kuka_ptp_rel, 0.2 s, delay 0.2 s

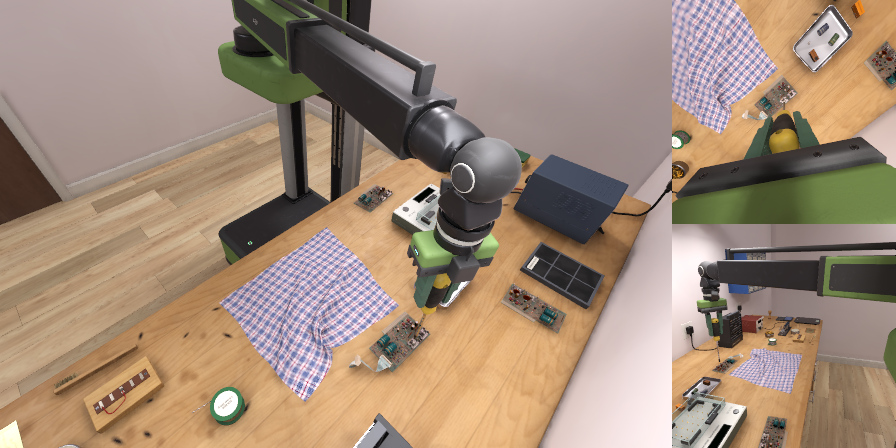R joints -72 358 0 -90 15, 315 837 178, 0 0 -100, -84 54 0, 33. Torso joints 694. Camera 654 931 646, -51 -49 -70, -71 70 3

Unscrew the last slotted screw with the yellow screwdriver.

GRIP(23.1)
SET_torso({t1 -2.1})
